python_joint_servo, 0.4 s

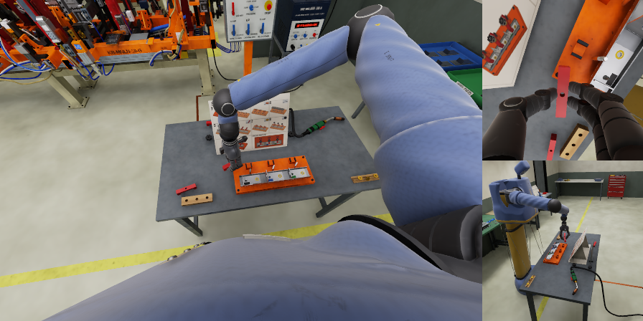R joints 89 23 -115 118 -67 -13 -19, 572 -27 101, 1 1 -100, -93 -38 -1, 14, tips 0 -19 176, 15 18 178, -15 17 178. Torso joints 862. Base. Head -8 58. Camera 126 -13 843, 52 -7 -85, -14 -99 0
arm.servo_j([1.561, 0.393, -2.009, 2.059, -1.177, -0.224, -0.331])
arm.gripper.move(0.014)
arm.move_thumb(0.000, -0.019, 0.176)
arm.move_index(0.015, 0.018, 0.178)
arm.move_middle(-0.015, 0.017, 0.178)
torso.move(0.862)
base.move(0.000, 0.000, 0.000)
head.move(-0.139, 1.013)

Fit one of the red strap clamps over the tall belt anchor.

arm.servo_j([1.662, 0.585, -2.100, 2.197, -1.132, -0.218, -1.036])
arm.gripper.move(0.000)
arm.move_thumb(0.000, -0.001, 0.168)
arm.move_index(0.015, 0.003, 0.173)
arm.move_middle(-0.015, 0.001, 0.172)
torso.move(0.865)
